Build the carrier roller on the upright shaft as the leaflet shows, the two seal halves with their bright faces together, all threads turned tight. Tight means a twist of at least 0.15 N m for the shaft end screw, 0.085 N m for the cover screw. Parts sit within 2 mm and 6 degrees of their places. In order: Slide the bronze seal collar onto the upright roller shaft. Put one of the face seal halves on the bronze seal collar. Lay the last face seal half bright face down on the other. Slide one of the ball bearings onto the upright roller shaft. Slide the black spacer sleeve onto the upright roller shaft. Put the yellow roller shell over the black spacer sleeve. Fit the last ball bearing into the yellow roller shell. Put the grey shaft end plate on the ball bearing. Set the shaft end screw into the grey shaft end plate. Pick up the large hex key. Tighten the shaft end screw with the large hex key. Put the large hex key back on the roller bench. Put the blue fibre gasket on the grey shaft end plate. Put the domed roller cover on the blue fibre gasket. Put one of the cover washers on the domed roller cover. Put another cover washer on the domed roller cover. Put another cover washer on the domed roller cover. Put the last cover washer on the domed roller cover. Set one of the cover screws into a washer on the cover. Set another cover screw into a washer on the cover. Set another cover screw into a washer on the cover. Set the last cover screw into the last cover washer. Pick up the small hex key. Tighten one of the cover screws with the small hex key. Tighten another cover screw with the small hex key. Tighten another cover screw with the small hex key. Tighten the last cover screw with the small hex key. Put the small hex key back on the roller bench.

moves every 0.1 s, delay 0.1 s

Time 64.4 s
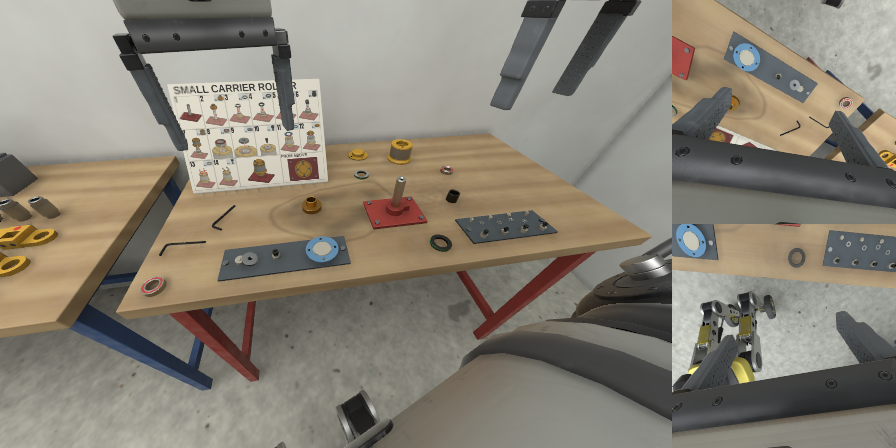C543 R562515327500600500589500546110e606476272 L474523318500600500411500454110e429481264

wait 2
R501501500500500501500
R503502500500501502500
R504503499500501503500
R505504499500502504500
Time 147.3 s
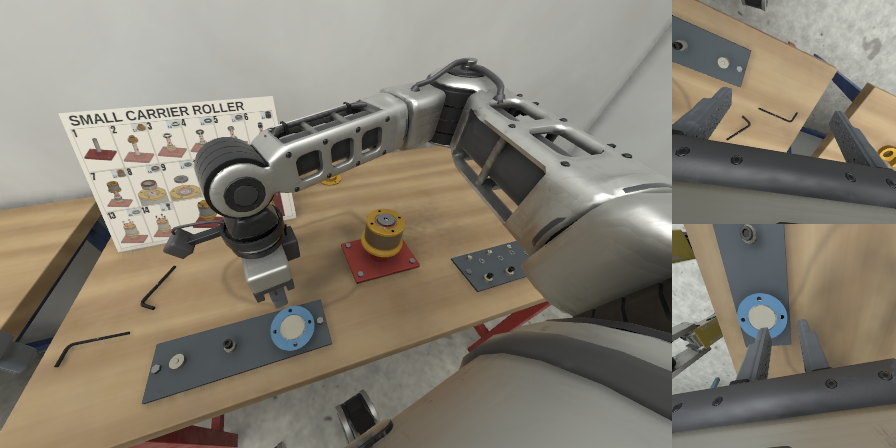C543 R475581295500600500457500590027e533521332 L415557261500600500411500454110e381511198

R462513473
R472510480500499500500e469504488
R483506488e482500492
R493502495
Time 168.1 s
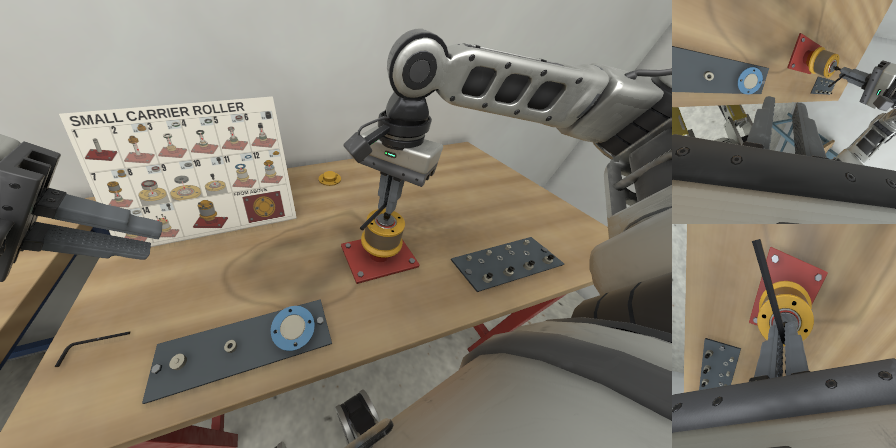C543 R526562332500600501430500572005e596519320 L453542294563571532563429532022e380518217

R498502504499557500500
R499500504500557500500
R500500504501557500500e501496499
R500500504501558500500e501496499
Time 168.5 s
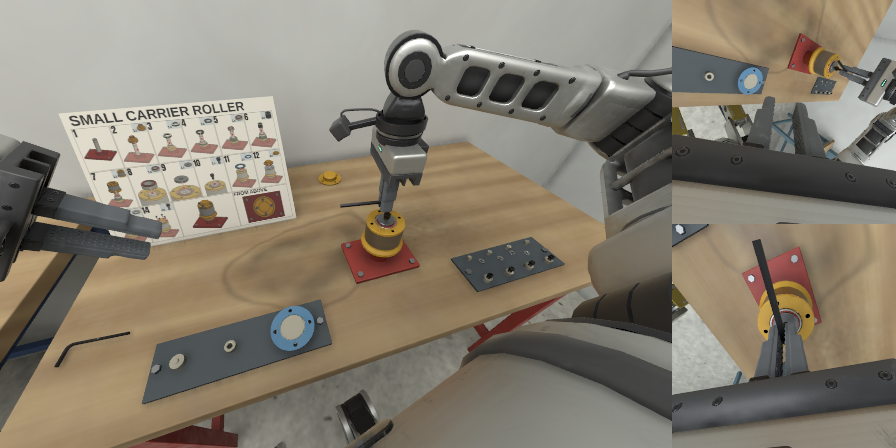C544 R526562334500600500507500600005e596519320 L453542294563571532563429532022e380518217

R501500504500558500500e501497499
R502500503500557500500
R502500503501557500500
R503500502501557500500
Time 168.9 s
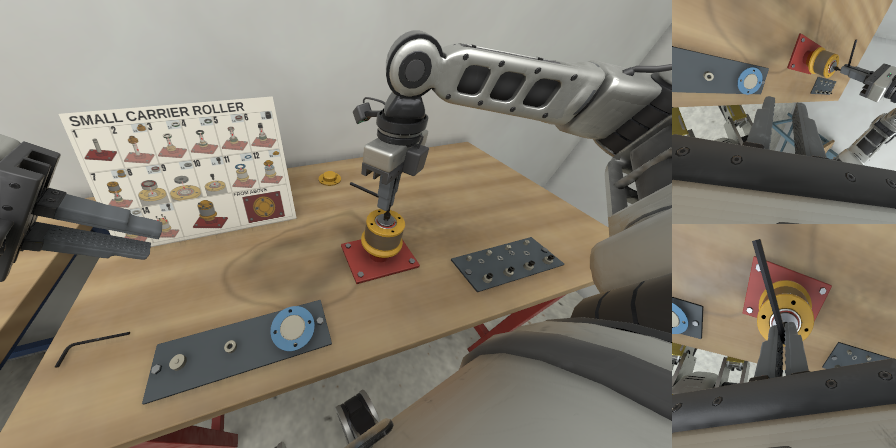C543 R526563335500600500580500560005e596518320 L453542294563571532563429532022e380518217

R503500501500558500500
R503500501500558501500e505497496
R503500500500557500500
R503500499500557500500
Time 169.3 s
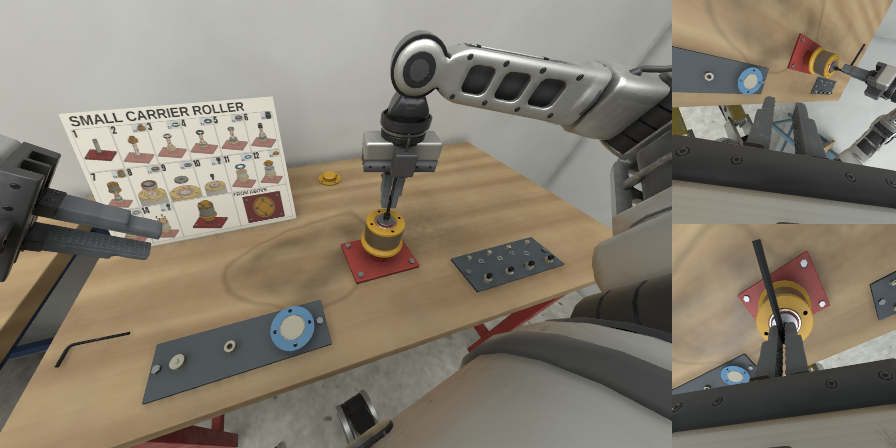C543 R528563336500600500598500479005e597518319 L453542294563571532563429532022e380518217

R502500498500558500500
R502500498501555500500
R501500498501541500500
R500499499500525501500
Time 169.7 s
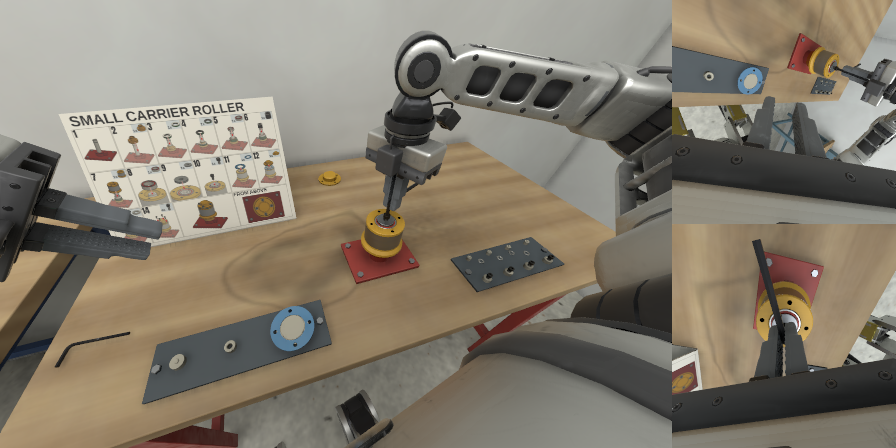C543 R529563335501600500557500418005e598518318 L453542294563571532563429532022e380518217

R499495500500511501500
R499491501500498501500
R498493502500474500500e498495501
R498498502500453500500e496497502
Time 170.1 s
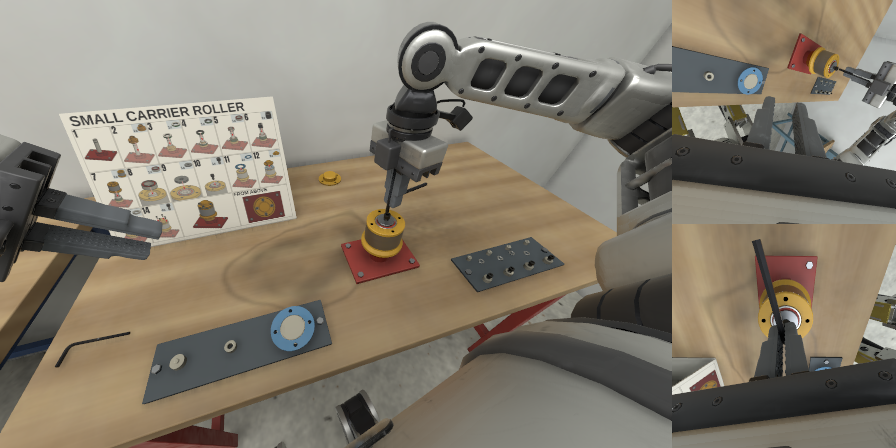C543 R529560335500600500562500422005e598517318 L453542294563571532563429532022e380518217

R497500502500443500500
R497501501500441500500
R496500501500440500500
R496500500500440500500e498499502
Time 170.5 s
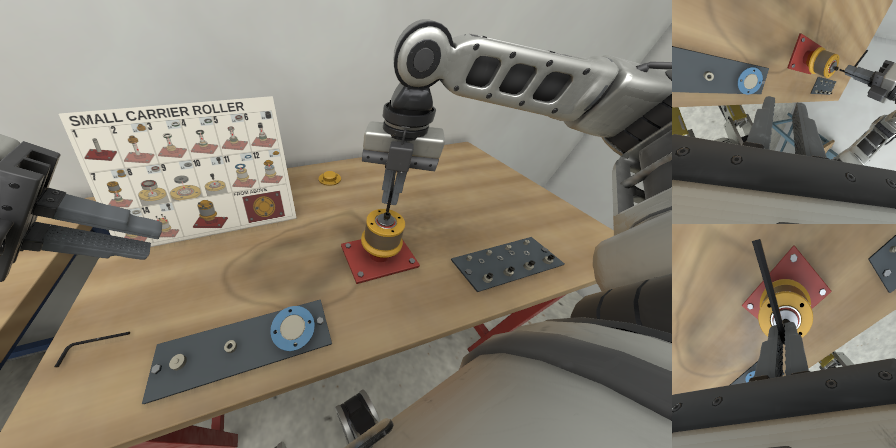C543 R528560335500600500600500496005e597518319 L453542294563571532563429532022e380518217

R496500499500441500500e497498502
R497500498500441500500e497499502
R497500498500440500500
R497500497500440500500
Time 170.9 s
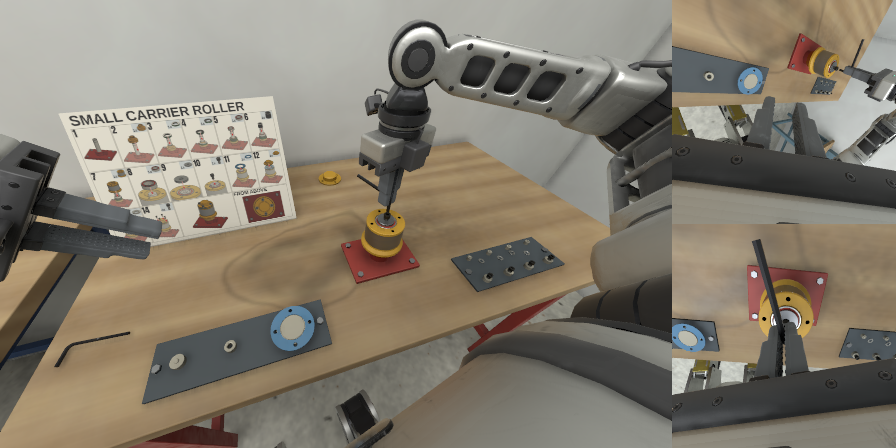C543 R526560335500600500567500575005e596518320 L453542294563571532563429532022e380518217

R498500496500441500500
R499500496500441500500
R501500496500440500500e501500499
R501500497500440500500e501499499
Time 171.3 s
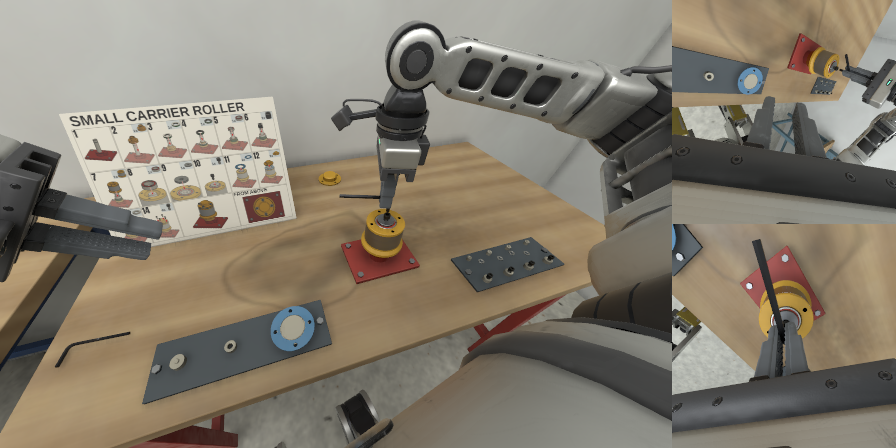C543 R526560333500600500485500599005e595519320 L453542294563571532563429532022e380518217

R502499497500441500500
R503500497500441500500
R503500497500440500500
R503500498500440500500e502500498
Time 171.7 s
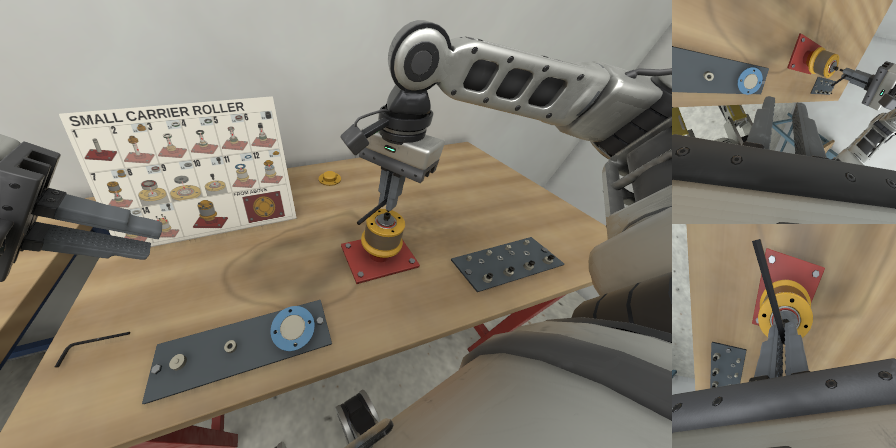C543 R527560332500600500414500551005e596520320 L453542294563571532563429532022e380518217

R504500499499441500500
R504500500499441500500
R504500501500441500500
R503500502500440500500
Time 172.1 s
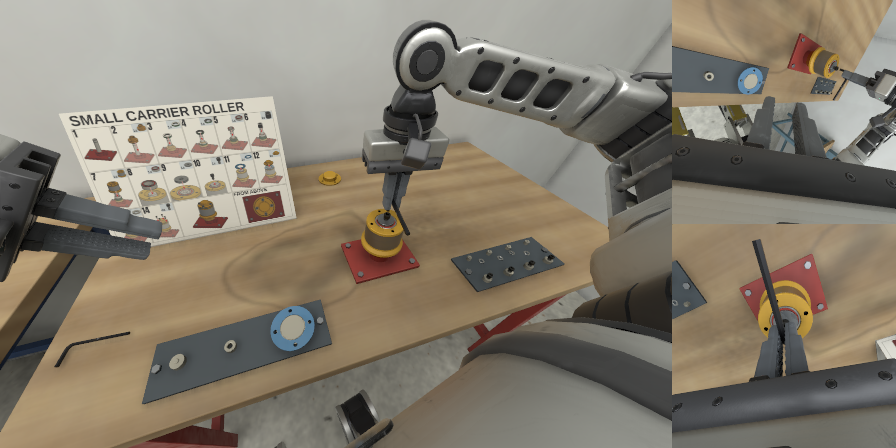C543 R528560332500600500406500467005e597521319 L453542294563571532563429532022e380518217

R503500502500440500500e503501498
R503500503500445500500
R502501502500465500500
R500503500
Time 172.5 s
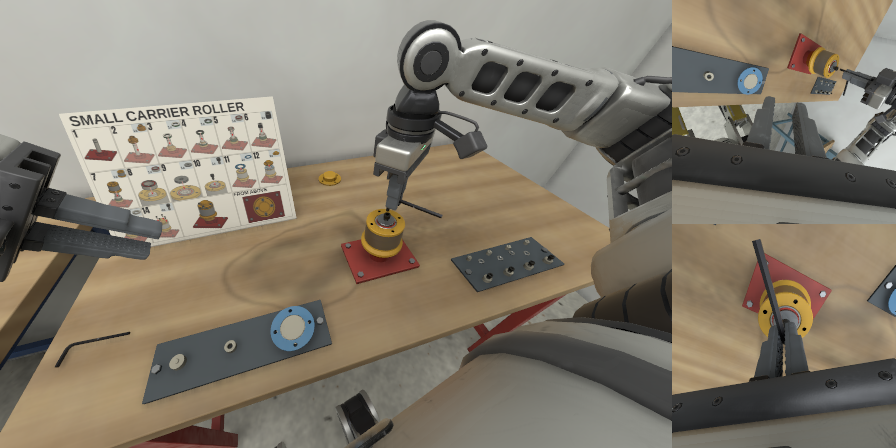C543 R529561333500600500453501412005e598521319 L453542294563571532563429532022e380518217

R500505500500500500500
R500506500500505500500
R500504499500514500500
R499502498500521500500
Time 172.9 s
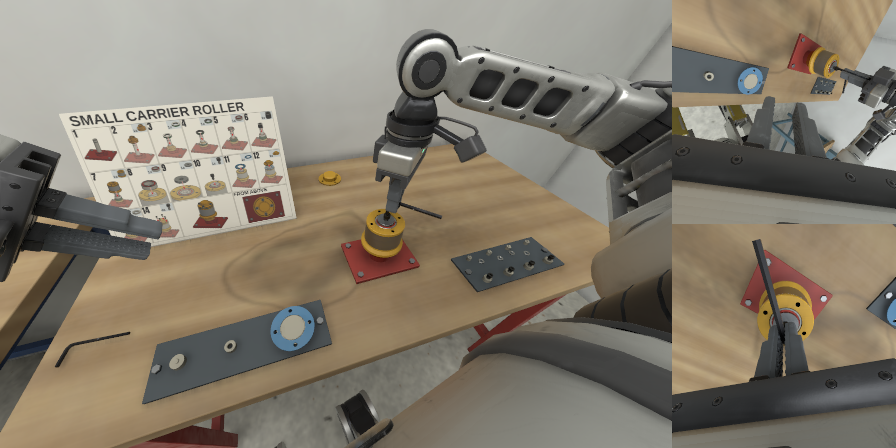C543 R529562333500600501446501416005e598522319 L453542294563571532563429532022e380518217

R499501499500516500500
hold
hold
R498501499500525500500e500496500
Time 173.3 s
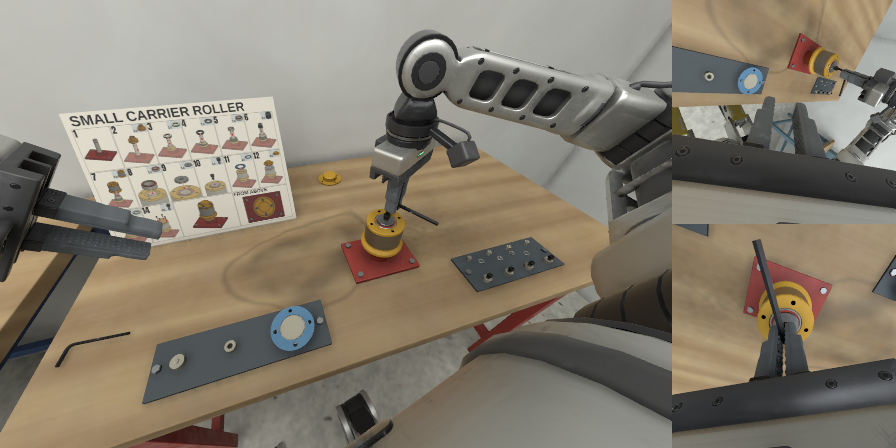C543 R529562332500600501434501425005e598522319 L453542294563571532563429532022e380518217

R497502498500550500500
R496502499500560500500
R496502500500560500500
R496502500500561500500
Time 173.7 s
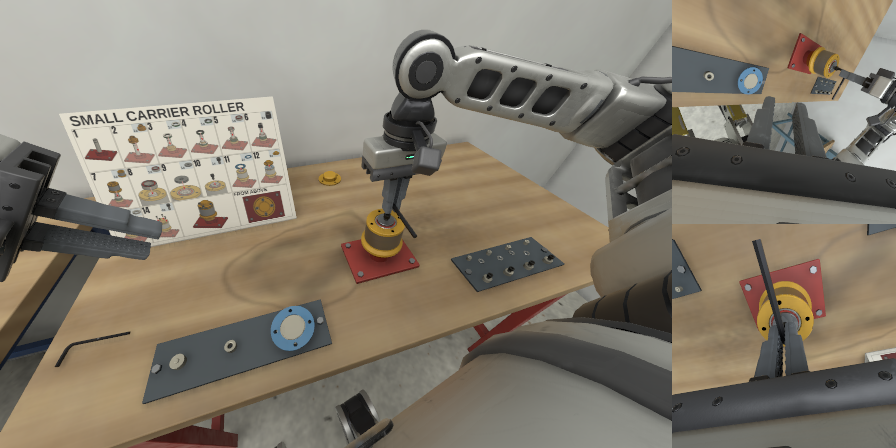C543 R528562332500600500400500494005e597521319 L453542294563571532563429532022e380518217

R496502501500561500500e497497502
R497502502500561500500e498496501
R497502503500561500500
R498502504500561500500
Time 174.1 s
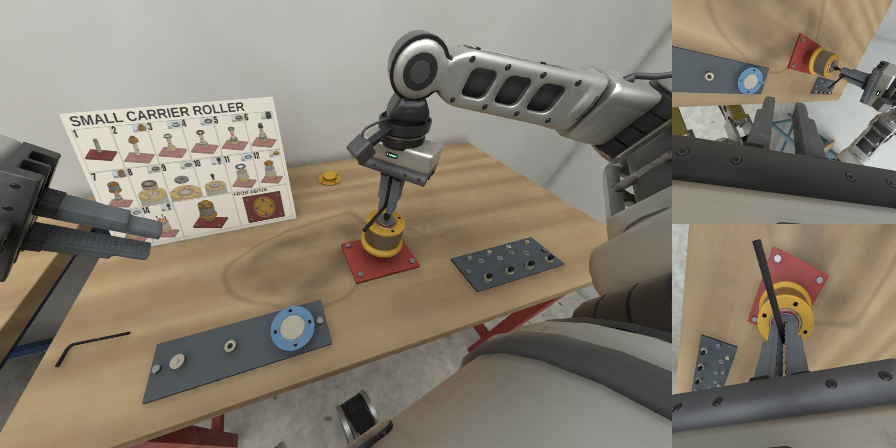C543 R526562332500600500434500575005e596520320 L453542294563571532563429532022e380518217

R499502504500561500500
R499502504500561500500e500497500
R500502505500561500500e499497500
R501502505500561500500e499499500
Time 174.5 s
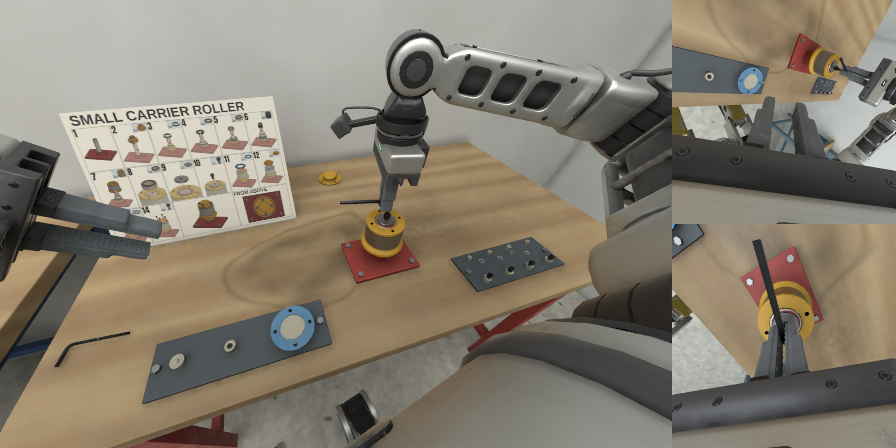C543 R526562334500600500517500599005e596519320 L453542294563571532563429532022e380518217

R502502504500560500500e501500499
R502502503500560500500e503499498
R503502503500561500500
R503502502500561500500
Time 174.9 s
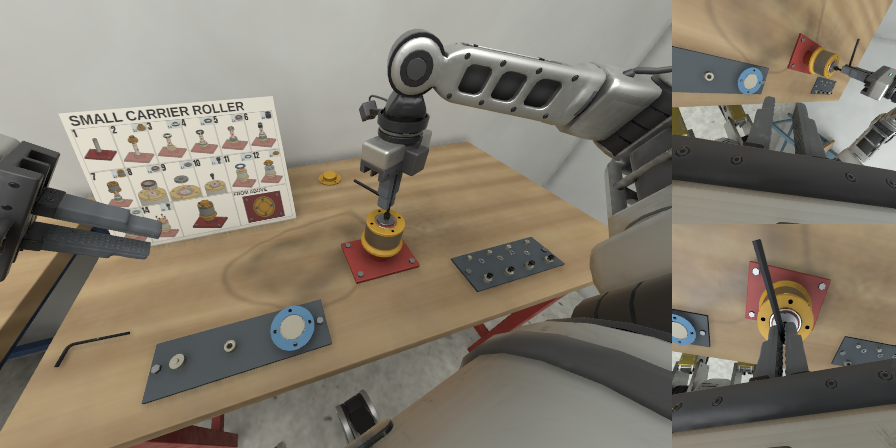C543 R527562335500600500587500548005e596519320 L453542294563571532563429532022e380518217

R504502501500561500500
R504502500500561500500e505497496
R503502499500561500500
R503502499500561500500
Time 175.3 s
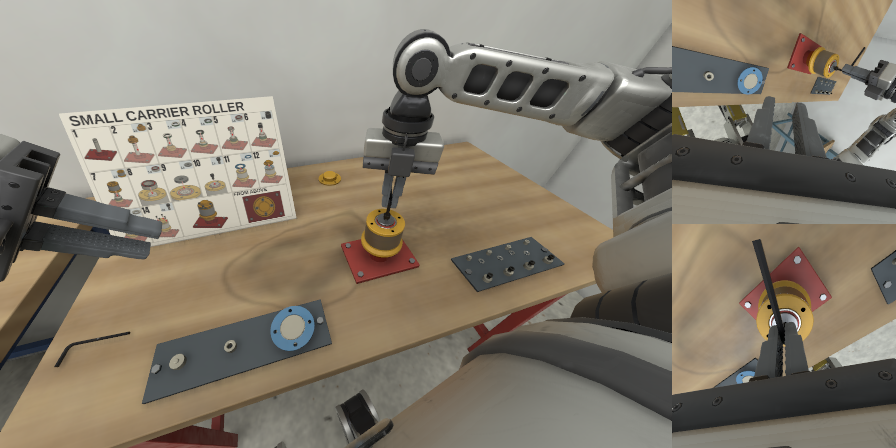C543 R529563335500600500592500462005e598518319 L453542294563571532563429532022e380518217

R502502498500558500500
R501501498500543500500
R500500499500526500500
R500497500
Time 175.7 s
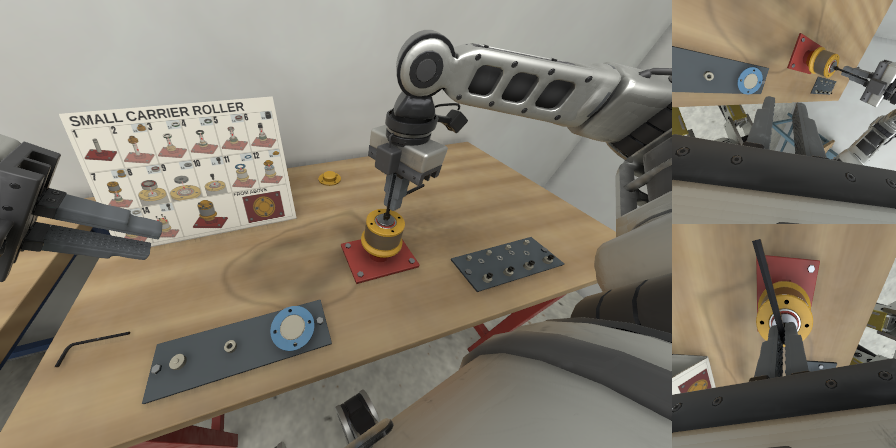C543 R529562335500600500551500414005e599519318 L453542294563571532563429532022e380518217

R499493501501498500500
R499494502500475500500
R497497502500453500500e497497502
R497500502500442500500
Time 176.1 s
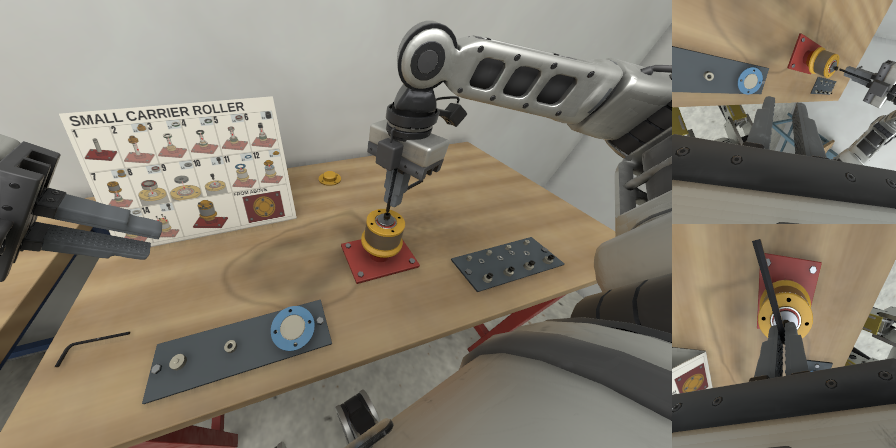C543 R529561335500600500576500436005e598518318 L453542294563571532563429532022e380518217

R496500502500441500500
R496500501500441500500
R496500500500440500500
R497500499500440500500e497500502
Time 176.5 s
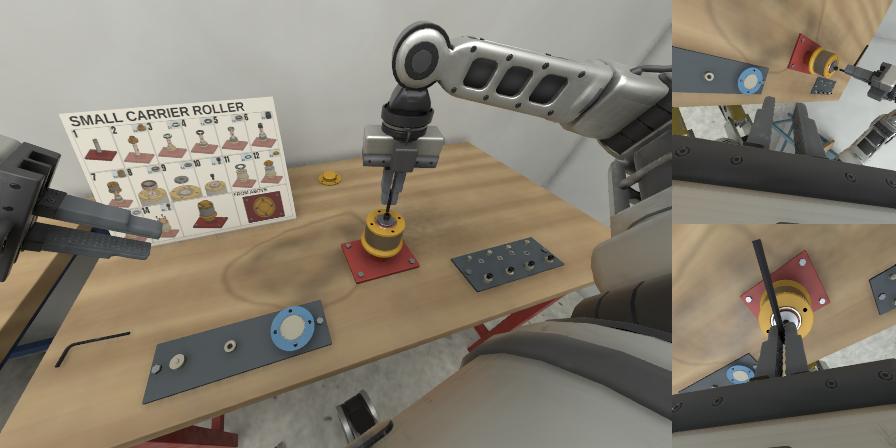C543 R527561336500600500598500518005e596519320 L453542294563571532563429532022e380518217

R497500498500441500500
R497500497500441500500
R497500497500440500500e499499501
R498500497500440500500
